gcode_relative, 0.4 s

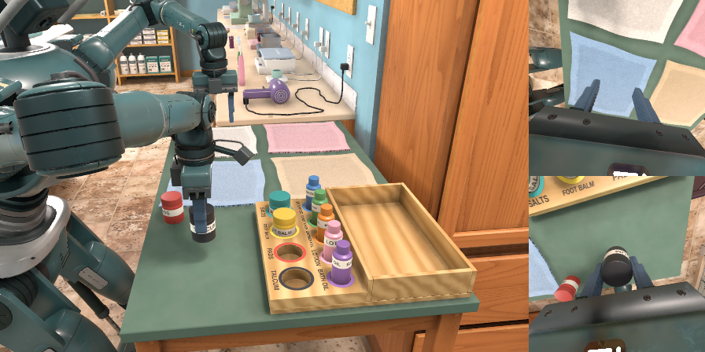R 342 -172 98, -1 1 -100, -1 -100 -1, 45. L 379 229 155, 0 0 -100, 100 -1 0, 58. Base. Camera 396 -853 522, 8 89 -45, 99 -11 -2

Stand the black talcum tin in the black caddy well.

T1 G91 G1 X62.2 Y-61.6 Z-0.8 A0.0 B0.0 C0.0 S40.1
